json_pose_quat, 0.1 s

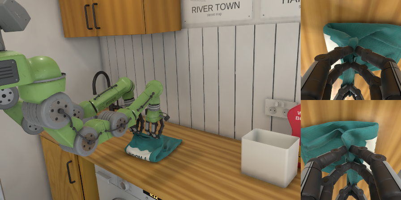R 660 -74 1024, 7 14 -99, -99 -8 -8, 0, tips 18 -13 146, 18 4 148, -18 4 147, -18 -5 147. L 651 47 1024, 7 -14 -99, 99 8 6, 0, tips 18 14 145, 18 -2 145, -18 -7 147, -18 7 147. Base. Camera -260 -978 1567, 68 68 -27, 69 -72 -8
{"right": {"position": [0.660, -0.074, 1.024], "rotation": [0.076, -0.733, 0.675, 0.021], "gripper": 0.000, "thumb": [0.018, -0.013, 0.146], "index": [0.018, 0.004, 0.148], "middle": [-0.018, 0.004, 0.147], "ring": [-0.018, -0.005, 0.147]}, "left": {"position": [0.651, 0.047, 1.024], "rotation": [0.074, 0.677, 0.732, -0.026], "gripper": 0.000, "thumb": [0.018, 0.014, 0.145], "index": [0.018, -0.002, 0.145], "middle": [-0.018, -0.007, 0.147], "ring": [-0.018, 0.007, 0.147]}, "base": [0.000, 0.000, 0.000]}

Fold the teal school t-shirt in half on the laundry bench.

{"right": {"position": [0.661, -0.074, 1.024], "thumb": [0.018, 0.012, 0.133], "index": [0.018, -0.033, 0.121], "middle": [-0.018, -0.031, 0.122], "ring": [-0.018, 0.030, 0.123]}, "left": {"position": [0.652, 0.047, 1.024], "thumb": [0.018, -0.008, 0.134], "index": [0.018, 0.029, 0.124], "middle": [-0.018, 0.030, 0.123], "ring": [-0.018, -0.029, 0.123]}, "base": [0.004, 0.000, 0.000]}
